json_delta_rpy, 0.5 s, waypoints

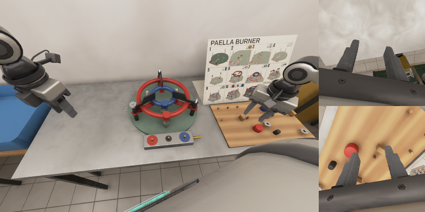R 219 -480 941, 0 -1 -100, 87 49 0, 44. L 428 164 1031, 1 0 -100, -66 -75 0, 45. Base. Head -22 52. Camera 110 -28 1338, 58 -23 -78, -37 -93 0

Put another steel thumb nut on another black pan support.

{"right": {"position": {"x": -38.4, "y": -89.4, "z": -39.0}, "rotation": {"roll": 0.8, "pitch": 0.4, "yaw": 10.7}}, "left": {"position": {"x": 0.2, "y": -0.1, "z": -0.3}}, "head": {"pan": 0.2, "tilt": -0.1}}
